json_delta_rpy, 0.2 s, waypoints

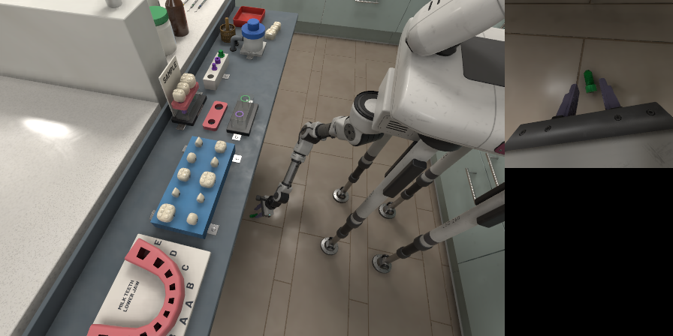R 567 148 55, 50 26 -83, 46 -89 0, 39. Base. Camera 378 669 1403, 21 -50 -84, -93 -37 -1

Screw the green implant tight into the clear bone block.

{"arm": {"position": {"x": -0.4, "y": 0.8, "z": -23.6}, "rotation": {"roll": 1.0, "pitch": -1.3, "yaw": 0.7}}}
